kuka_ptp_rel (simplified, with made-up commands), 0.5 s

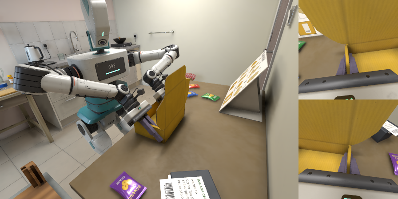R joints 111 35 -123 119 -138 59 99, 565 -123 25, 73 8 -67, 11 -99 0, 9. L joints 99 29 -108 119 -135 83 105, 537 105 20, 71 8 -70, 11 -99 0, 9. Torso joints 218. Camera 849 -502 451, -59 67 -45, 78 63 -7

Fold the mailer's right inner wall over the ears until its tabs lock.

R: PTP_REL {A1 -0.61, A2 0.04, A3 -0.01, A4 0.14, A5 -1.37, A6 0.41, A7 0.71}
R: GRIP(23.7)
L: GRIP(0.0)
